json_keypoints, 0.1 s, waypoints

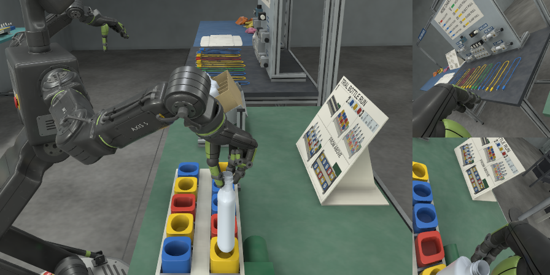R 224 -729 266, -1 0 -100, 97 26 -1, 15, tips 15 31 124, 24 61 126, 6 61 125, -10 43 56, -22 42 51. L 372 412 337, 30 11 -95, -89 -32 -32, 96, tips 15 12 123, 21 -106 124, 4 -106 125, -13 -107 122, -28 -104 102. Base. Camera -144 -1337 654, 43 81 -39, 88 -48 -2
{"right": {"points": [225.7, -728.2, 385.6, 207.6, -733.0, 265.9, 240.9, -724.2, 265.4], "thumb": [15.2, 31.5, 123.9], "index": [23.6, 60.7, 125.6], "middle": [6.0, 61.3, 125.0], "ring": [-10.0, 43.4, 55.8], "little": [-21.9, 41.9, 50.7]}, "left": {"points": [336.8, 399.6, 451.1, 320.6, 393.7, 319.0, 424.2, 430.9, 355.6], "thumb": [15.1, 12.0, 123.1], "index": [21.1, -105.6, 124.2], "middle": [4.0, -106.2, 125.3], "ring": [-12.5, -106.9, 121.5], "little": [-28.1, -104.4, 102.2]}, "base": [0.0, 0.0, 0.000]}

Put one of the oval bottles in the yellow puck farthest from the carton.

{"right": {"points": [222.6, -723.5, 351.6, 211.1, -726.6, 231.8, 231.5, -721.2, 231.5], "thumb": [18.1, 53.1, 115.9], "index": [22.0, 48.5, 121.5], "middle": [5.6, 51.4, 120.8], "ring": [-10.2, 43.6, 55.6], "little": [-21.4, 41.5, 51.3]}, "left": {"points": [337.1, 399.5, 451.3, 320.8, 393.4, 319.2, 424.4, 430.6, 355.6]}, "base": [-0.1, -0.1, 0.000]}
